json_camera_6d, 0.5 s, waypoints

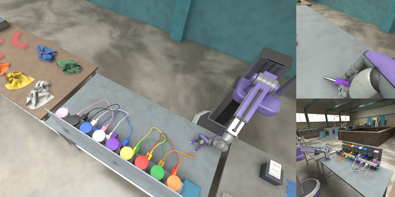R 386 359 1349, -59 55 59, -14 -79 60, 0, tips 15 40 121, 16 63 122, 7 33 78, -8 29 69, -16 30 59. Base. Camera 1309, 6 -56 -83
{"arm": {"position": [0.386, 0.359, 1.349], "rotation": [-0.796, -0.275, -0.540, -0.135, -0.788, 0.601], "gripper": 0.000, "thumb": [0.015, 0.040, 0.121], "index": [0.016, 0.063, 0.122], "middle": [0.007, 0.033, 0.078], "ring": [-0.008, 0.029, 0.069], "little": [-0.016, 0.030, 0.059]}, "base": [0.000, 0.000, 0.000]}

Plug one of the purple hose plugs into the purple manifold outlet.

{"arm": {"position": [0.392, 0.317, 1.269], "rotation": [-0.728, -0.250, -0.638, -0.213, -0.803, 0.557], "gripper": 0.000, "thumb": [0.018, 0.055, 0.115], "index": [0.019, 0.047, 0.118], "middle": [0.007, 0.032, 0.071], "ring": [-0.008, 0.029, 0.063], "little": [-0.016, 0.031, 0.057]}, "base": [0.000, 0.000, 0.000]}
